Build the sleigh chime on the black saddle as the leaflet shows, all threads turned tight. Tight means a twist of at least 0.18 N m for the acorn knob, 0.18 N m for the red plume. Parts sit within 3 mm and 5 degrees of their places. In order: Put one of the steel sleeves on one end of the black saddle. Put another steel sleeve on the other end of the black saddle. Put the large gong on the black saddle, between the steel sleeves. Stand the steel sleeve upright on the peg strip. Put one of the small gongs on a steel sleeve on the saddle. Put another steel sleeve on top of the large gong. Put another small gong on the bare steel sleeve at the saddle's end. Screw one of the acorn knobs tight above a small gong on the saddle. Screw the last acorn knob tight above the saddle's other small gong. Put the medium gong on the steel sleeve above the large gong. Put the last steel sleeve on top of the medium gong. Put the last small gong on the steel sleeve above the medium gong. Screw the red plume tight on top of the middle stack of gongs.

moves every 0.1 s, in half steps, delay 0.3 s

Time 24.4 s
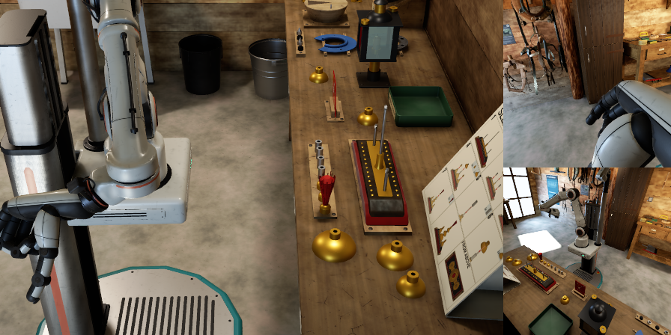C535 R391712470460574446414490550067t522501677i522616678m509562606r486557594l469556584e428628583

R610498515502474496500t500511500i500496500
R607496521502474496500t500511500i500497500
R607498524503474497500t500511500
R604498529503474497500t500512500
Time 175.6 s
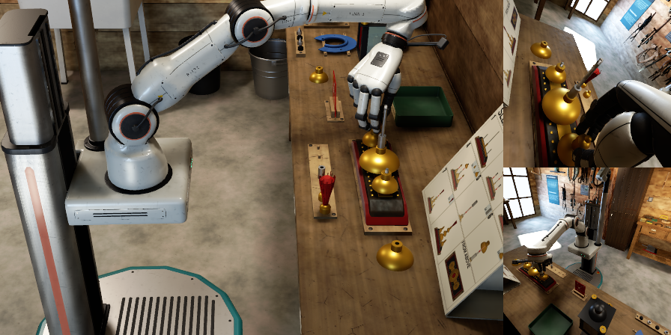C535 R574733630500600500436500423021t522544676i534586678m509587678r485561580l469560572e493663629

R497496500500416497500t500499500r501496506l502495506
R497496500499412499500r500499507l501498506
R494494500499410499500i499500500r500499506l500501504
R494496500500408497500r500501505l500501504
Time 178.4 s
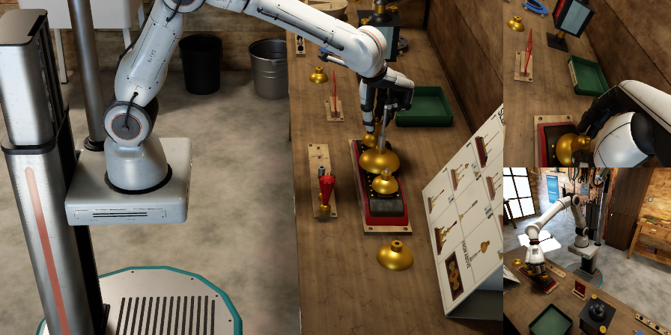C535 R574733630501600499557500582031t522540677i533592678m509592678r486557594l470555585e462633606

R497500500500414506500
R497500500500432503500
R497500500498454504500
R497500500498478504500
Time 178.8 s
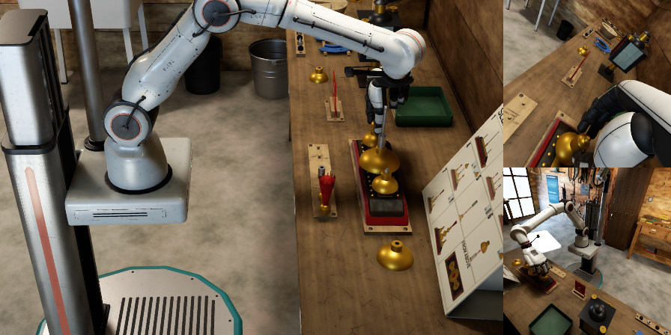C535 R574733630502600500494500600031t522540677i533592678m509592678r486557594l470555585e480645604

hold
hold
hold
hold
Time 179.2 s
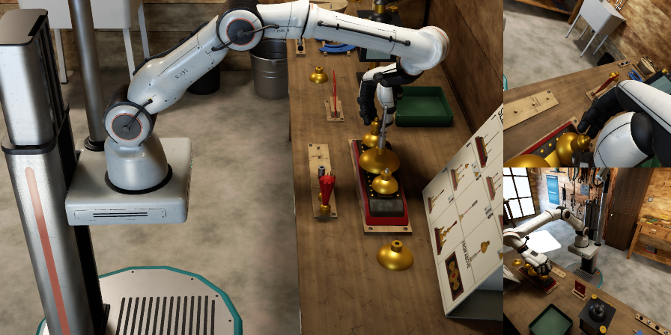C535 R574733630501600500459500591031t522540677i533592678m509592678r486557594l470555585e489655605

Rt500504500i500496500m500495499
R497498497500502500500t500505500i500495500m500494499
R497498497500504500500i500495500m500494500
R499498499500504500500t500504500i500495500m500495500
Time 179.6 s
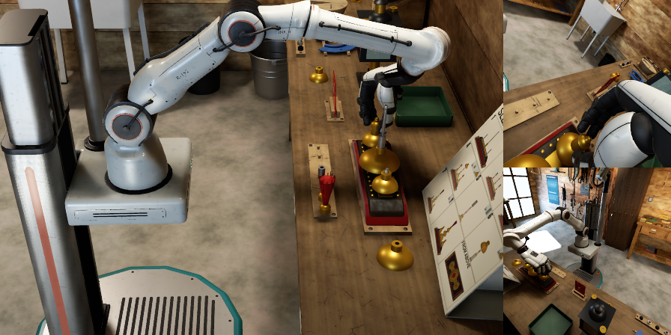C535 R574733630500600500459500591030t522541677i533592678m509592678r486557594l470555585e490655605

R497498500500504500500t500504500i500499500m500499500
R497498500500504500500t500504499i500497499m499498499
R499498499500508500500t501515495i499492497m499493497r500500497l500501497
R499498499500516500500t503526490i498487495m499487494r500500496l501500496
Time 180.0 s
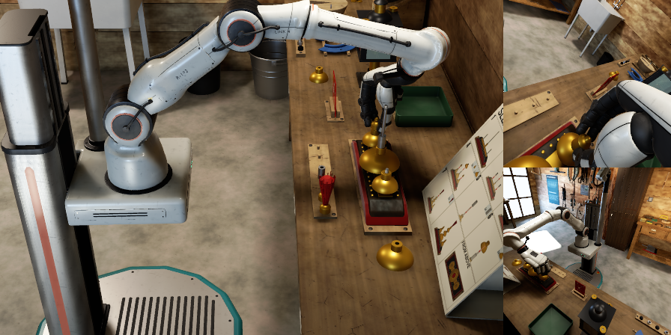C535 R574733630500600500461500592020t522545677i534586679m509586678r486557594l470555585e490655605

R497496500501542499500t503528490i497486495m499487494r500500496l501501496
R497496500501570499500i497485495m499487494r500500496l501501496
R497496500501584499500r500500496
R497496500500590497500m500488495r500501496l500501497
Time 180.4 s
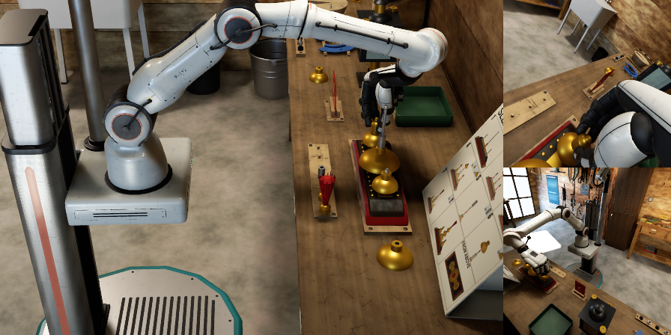C535 R574734630499600500471500596016t522548676i534585678m509584677r486557590l470556581e488653605

R497496500500590497500t502528490r500501496l500501497
R497496500499588496500
R497496500499580496500r500501496l500501497
R497494500499572496500
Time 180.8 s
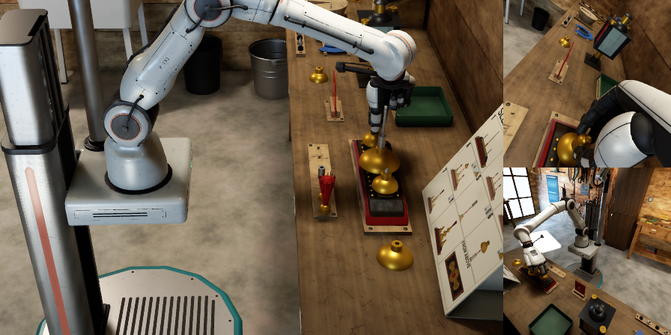C535 R574734630498600500533501594015t522547676i534585678m508583677r486558585l470558577e473640604

R497494500499562496500
R497496500499552496500r499502498l500501498
R497496500499544499500
R497496500499540499500
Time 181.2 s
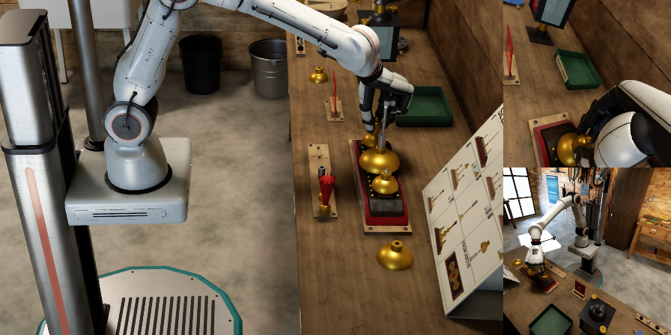C535 R574734630498600500579501561015t522547676i534585678m508583677r486558581l469559574e457631607

R497496500499538499500
R497496500499538499500
R499496501499538499500
R499496501497536500500
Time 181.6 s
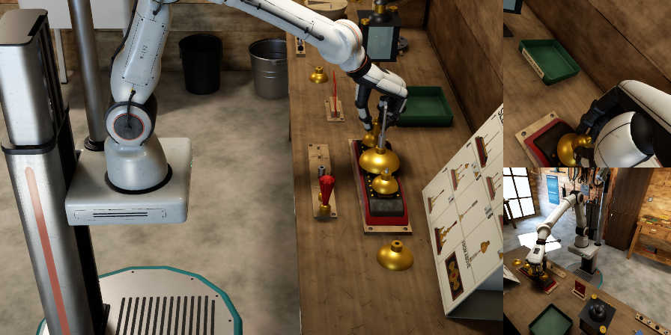C535 R574734630499600501595500532015t522548676i534585678m508583677r486560580l469560572e450628609

R499496501497536500500
R499496501499534499500
R499496501500538500500
R499496501499544501500
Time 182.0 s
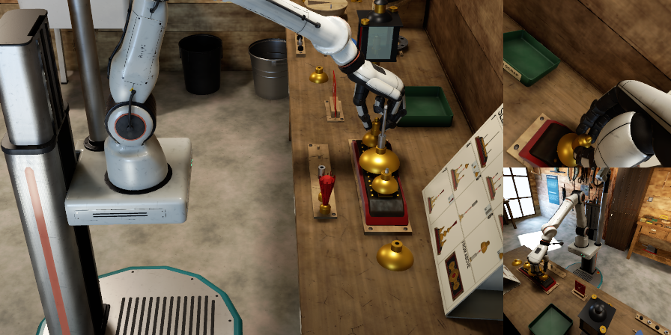C535 R574734630500600501600500504015t521548676i534585678m508583677r486560580l469560572e447628611

R499496501499548501500
R499496501497552500500
R499496501499566501500
R499496501499578501500
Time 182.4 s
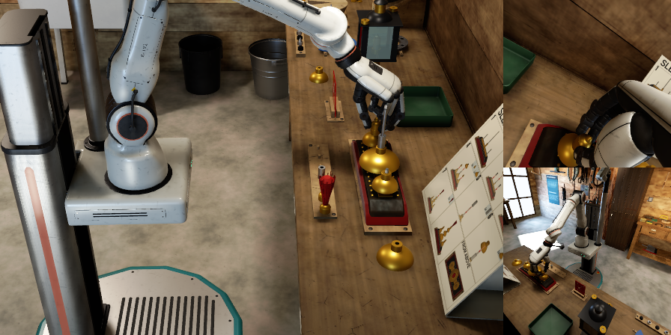C535 R574734630500600501596500473015t521548676i534585678m508584677r486560580l469560572e447628613

R500496503499570501500
R499496501499552501500
R499496501499528501500
hold
